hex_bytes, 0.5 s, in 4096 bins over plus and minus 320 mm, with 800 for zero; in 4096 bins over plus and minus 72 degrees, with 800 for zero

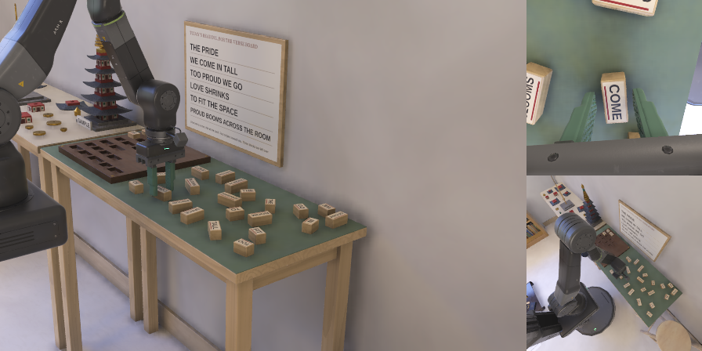R -229 559 1446, 0 100 0, -70 0 -72, 38. Base. Camera 1324, 1 34 94, 100 -3 0

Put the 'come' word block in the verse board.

803803800800800800E8B800800800
